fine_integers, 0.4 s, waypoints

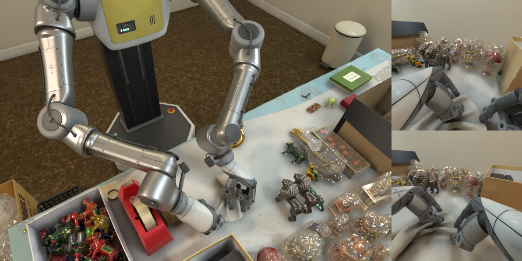R 790 -87 15, -11 52 -85, 98 21 0, 7, tips 16 34 133, 17 67 134, 7 47 79, -10 44 70. L 810 -15 16, 43 -38 -82, -67 -75 0, 10, tips 16 -32 133, 17 -68 135, 7 -47 79, -11 -44 71. Camera 1015 -302 768, -55 34 -76, 53 85 0
78978,-8685,1536,-16749,-20754,-4747,687,1594,3401,13298,1686,6704,13424,701,4712,7892,-1033,4364,7040,80992,-1490,1566,26203,-9971,8296,961,1556,-3195,13345,1709,-6833,13457,676,-4720,7943,-1089,-4362,7080

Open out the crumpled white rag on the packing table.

79045,-8614,1397,-16743,-20772,-4773,59,1557,3775,13276,1706,6481,13380,706,4718,7312,-1032,4367,6508,81155,-1454,1214,26259,-10001,8306,1375,1454,-2846,13460,1523,-7322,13533,682,-4733,7860,-1088,-4363,7147
